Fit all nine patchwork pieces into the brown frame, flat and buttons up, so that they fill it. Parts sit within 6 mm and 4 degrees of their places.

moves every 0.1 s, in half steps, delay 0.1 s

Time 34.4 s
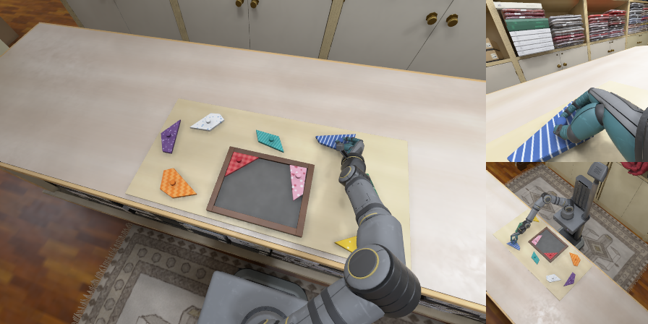C562 R577672360468556577592500538006t513525605i514551606m505537558e548607249

R500452500
R500466500i501488496m500500498
R502484500
hold
Rm500500498
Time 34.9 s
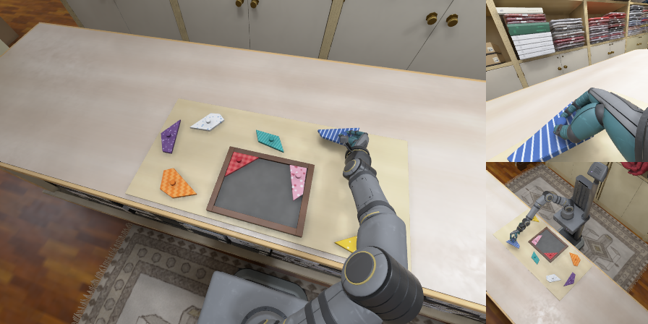C562 R577663360468556577592500538006t513525605i513550606m505537555e546603247

hold
hold
Ri502489496m500501499 B499503500
B498512500
B496525500
R494500501 B494538500
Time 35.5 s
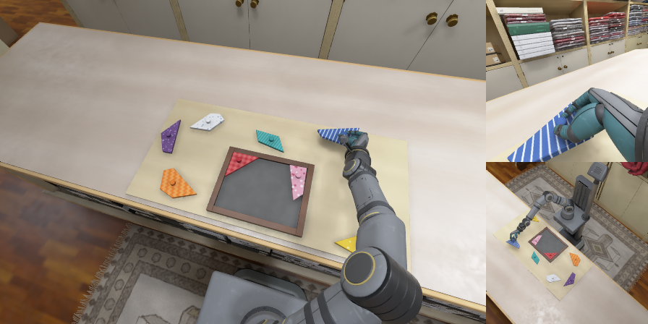C562 R574663360468556577592500538007t513525605i513550606m505538553e541603248

B492548500
B491555500
B490560500
B490562500
B490561500
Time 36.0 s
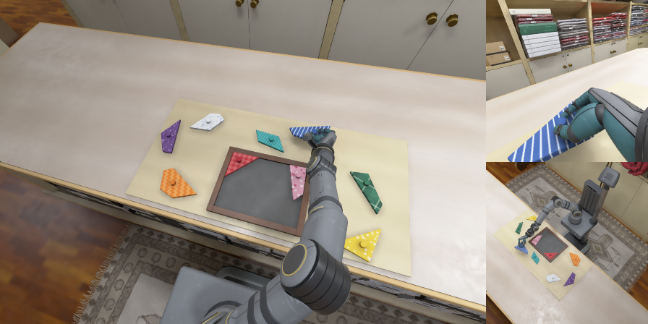C562 R545663364468556577592500538007t513525605i514550606m505538553e511603252

R500502500 B490556500
B491549500
B493539500
B496528500
B498515500
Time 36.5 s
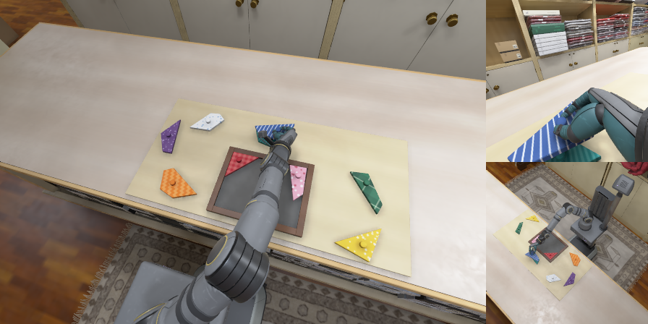C562 R517663368468556577592500538007t513525605i514550606m505538553e486603255

hold
hold
hold
hold
hold
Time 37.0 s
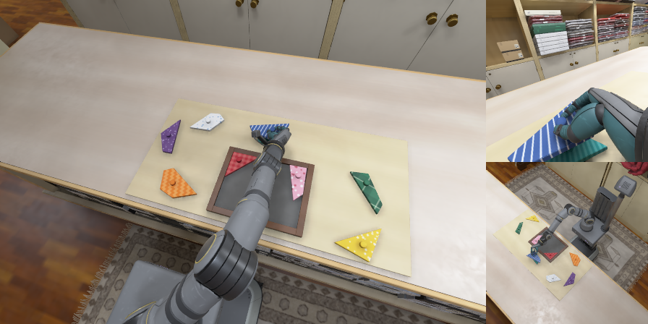C562 R516663368468556577592500538007t513525605i514550606m505538553e485603255

hold
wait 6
R495502495500504500500
R488502486500510500500
R475504472500520500500
R467502457500528500500
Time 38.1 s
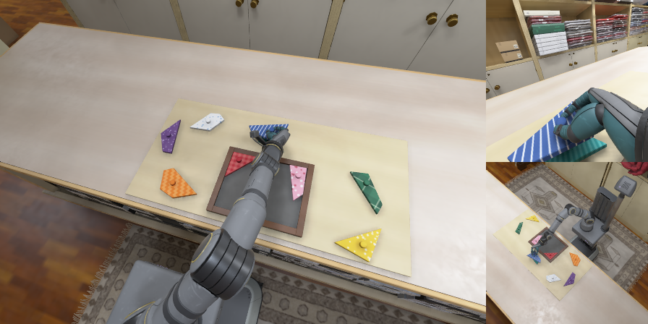C562 R514663367471556578594500535007t513525605i514550606m505538553e481599256

R459502446500538500500
R455500438500542500500
R453500435500544500500
R453502435500546502500
R453504435500546502500t502511496
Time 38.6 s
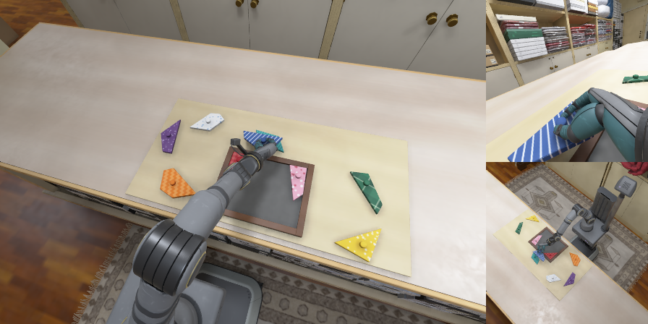C562 R505663354495555583600500506007t513525605i514550606m505538553e461587257

R451506437500546500500
R451506437500546500500
R451506437498544500500
R451506437498544500500
R451504437498544500500
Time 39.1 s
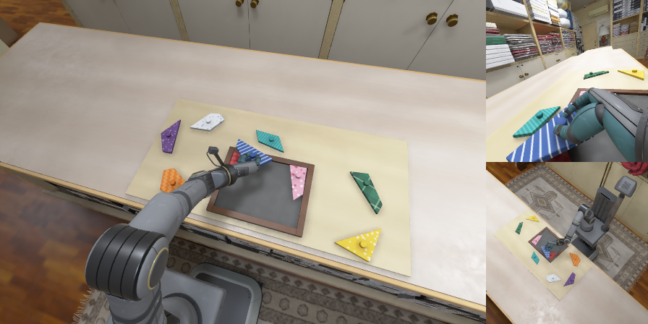C562 R495663339524555580596501471007t514525604i514550606m505538553e452583255

R449504439500546500500
R449504439500546502500
R450506441500544502500
R452504441500544500500
R452504443500544500500
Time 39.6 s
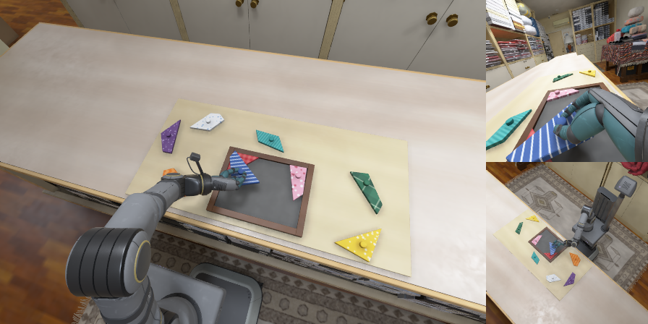C562 R485663324550554567580501439007t514525604i514550606m505538553e447583256

R455504447500542500500
R460506454500536502500
R469510462500530500500
R480522477500520500500
R490534487498512500500
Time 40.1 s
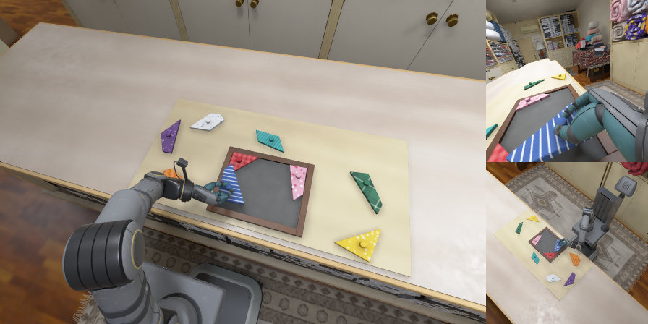C562 R476664313568554550559502419007t514525604i514550606m505538553e444585259

R497536494
R500528498
R500518500
hold
hold
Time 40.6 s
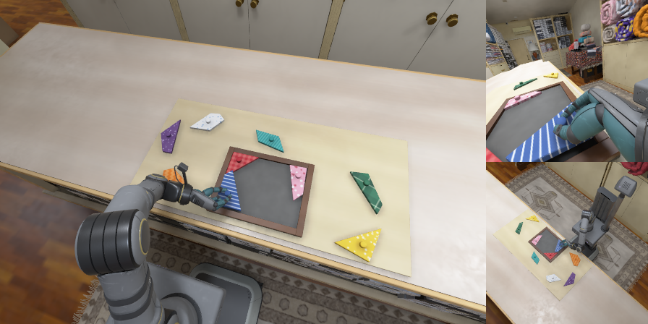C562 R475670312569554548556501417007t514525604i514550606m505538553e444587263

hold
hold
hold
R504502499
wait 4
R502504502496500499500
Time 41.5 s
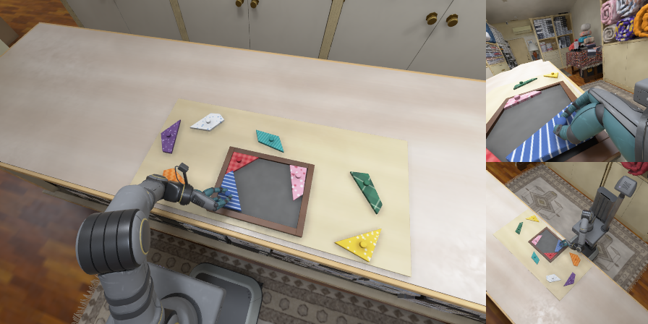C562 R476670312569555548556501417007t514525604i514550606m505538553e444587263

R502504502493502497500
R502508502493502497500
R502512500
R502514500
R502514500
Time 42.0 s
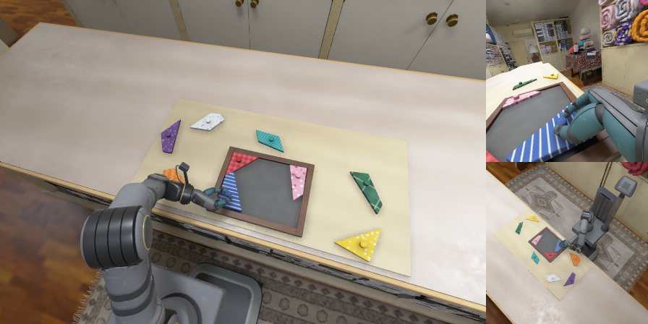C562 R476671312570555545555497417007t514525604i514550606m505538553e445589265

R498512498
R494510499
R493508497
R496506499
R500506498
